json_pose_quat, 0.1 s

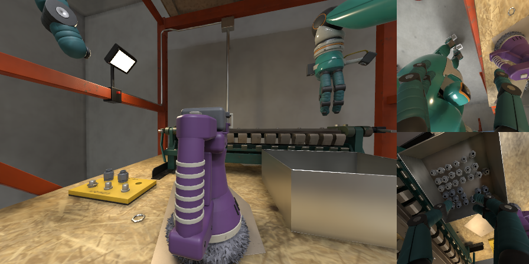R 577 -354 1164, 0 0 -100, -84 54 0, 38, tips 0 -28 146, 12 27 147, -12 27 147. L 255 149 1183, -7 -15 -99, 84 -54 2, 119, tips 0 71 148, 12 -68 149, -12 -62 150. Base. Camera 198 1 1104, 100 1 -1, 1 -100 0
{"right": {"position": [0.577, -0.354, 1.164], "rotation": [0.001, 0.478, -0.879, 0.000], "gripper": 0.038, "thumb": [0.000, -0.028, 0.146], "index": [0.012, 0.027, 0.147], "middle": [-0.012, 0.027, 0.147]}, "left": {"position": [0.255, 0.149, 1.183], "rotation": [0.048, 0.875, 0.477, -0.065], "gripper": 0.119, "thumb": [0.000, 0.071, 0.148], "index": [0.012, -0.068, 0.149], "middle": [-0.012, -0.062, 0.150]}, "base": [0.000, 0.000, 0.000]}

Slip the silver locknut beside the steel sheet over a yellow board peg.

{"right": {"thumb": [0.000, -0.029, 0.146]}, "left": {"gripper": 0.126, "thumb": [0.000, 0.075, 0.146], "index": [0.012, -0.074, 0.147], "middle": [-0.012, -0.074, 0.147]}}
